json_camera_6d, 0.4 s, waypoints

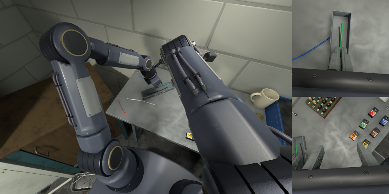R 177 -26 513, 43 40 81, 33 76 -55, 70. L 79 -73 758, 43 36 82, 40 74 -54, 2. Camera 644, 0 -58 -81
{"right": {"position": [0.177, -0.026, 0.513], "rotation": [0.840, -0.506, -0.197, 0.331, 0.764, -0.554], "gripper": 0.070}, "left": {"position": [0.079, -0.073, 0.758], "rotation": [0.806, -0.565, -0.173, 0.403, 0.740, -0.539], "gripper": 0.002}}

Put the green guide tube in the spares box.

{"right": {"position": [0.177, -0.026, 0.513], "rotation": [0.840, -0.506, -0.197, 0.331, 0.765, -0.553], "gripper": 0.070}, "left": {"position": [0.077, -0.054, 0.786], "rotation": [0.801, -0.575, -0.167, 0.415, 0.734, -0.537], "gripper": 0.000}}
